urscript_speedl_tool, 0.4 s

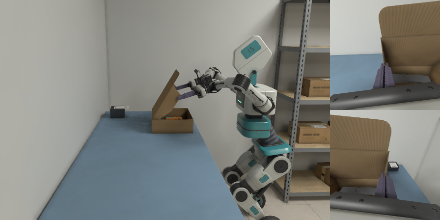R 69 366 2148, -95 30 6, 9 7 99, 2. L 94 374 1865, -94 30 -13, -15 -7 99, 2. Base. Camera 611, 0 24 97, 100 0 0

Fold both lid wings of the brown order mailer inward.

speedl(in_tool([-0.003, 0.001, -0.001, 0.00, 0.02, 0.00]), a=5) # right
rq_move(247) # right
speedl(in_tool([-0.002, 0.000, 0.001, 0.00, 0.02, 0.01]), a=5) # left
rq_move(247) # left
set_base([0.000, 0.000, 0.000])
